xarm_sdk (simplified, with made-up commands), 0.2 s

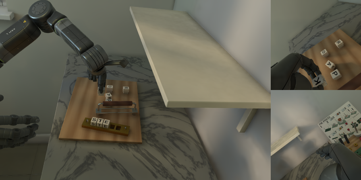R 371 -137 348, 52 78 -35, 83 -56 -2, 96, tips 15 -12 123, 21 106 124, 4 106 125, -13 107 122, -28 104 102. L 521 280 130, 5 -1 -100, 6 -100 1, 17, tips 15 -30 124, 24 -63 125, 6 -62 125, -10 -41 57, -21 -41 52. Base. Camera 578 -512 691, 9 82 -57, 99 -2 13
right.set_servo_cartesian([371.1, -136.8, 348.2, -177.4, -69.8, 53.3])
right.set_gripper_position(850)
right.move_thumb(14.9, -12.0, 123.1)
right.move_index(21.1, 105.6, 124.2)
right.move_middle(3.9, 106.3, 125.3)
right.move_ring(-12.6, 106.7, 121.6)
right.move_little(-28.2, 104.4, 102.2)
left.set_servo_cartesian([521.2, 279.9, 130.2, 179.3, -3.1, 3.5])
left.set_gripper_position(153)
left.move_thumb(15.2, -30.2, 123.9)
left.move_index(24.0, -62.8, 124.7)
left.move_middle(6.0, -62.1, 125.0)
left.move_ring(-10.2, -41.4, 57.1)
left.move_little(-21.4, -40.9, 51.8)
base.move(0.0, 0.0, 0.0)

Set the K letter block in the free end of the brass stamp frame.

right.set_servo_cartesian([370.7, -136.9, 348.6, -177.7, -69.8, 53.6])
left.set_servo_cartesian([528.4, 268.2, 130.1, 179.8, -2.7, -5.9])
left.set_gripper_position(25)
left.move_thumb(17.0, -49.1, 117.7)
left.move_index(22.7, -54.8, 122.1)
left.move_middle(5.5, -52.8, 121.0)
left.move_ring(-10.4, -41.6, 56.9)
left.move_little(-21.4, -41.9, 50.8)
base.move(0.2, 0.0, 0.0)
